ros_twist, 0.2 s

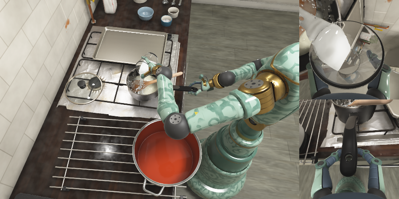R 285 180 100, 54 62 -57, 73 -68 -5, 23, tips 0 -16 96, 0 17 97. L 482 291 168, 86 -9 -51, 51 6 86, 68, tips 0 37 96, 0 -41 96. Camera -77 673 952, 43 -31 -85, -59 -81 0

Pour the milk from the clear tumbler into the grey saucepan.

right_twist: {linear: {x: 0.000, y: 0.000, z: 0.000}, angular: {x: 0.00, y: 0.00, z: 0.00}}
right_gripper: {position: 0.007}
right_thumb: {thumb_x: 0.000, thumb_y: 0.000, thumb_z: 0.000}
right_index: {index_x: 0.000, index_y: 0.000, index_z: 0.000}
left_twist: {linear: {x: -0.001, y: 0.010, z: 0.006}, angular: {x: -0.42, y: 0.04, z: 0.24}}
left_gripper: {position: 0.053}
left_thumb: {thumb_x: 0.000, thumb_y: 0.000, thumb_z: 0.000}
left_index: {index_x: 0.000, index_y: 0.000, index_z: 0.000}
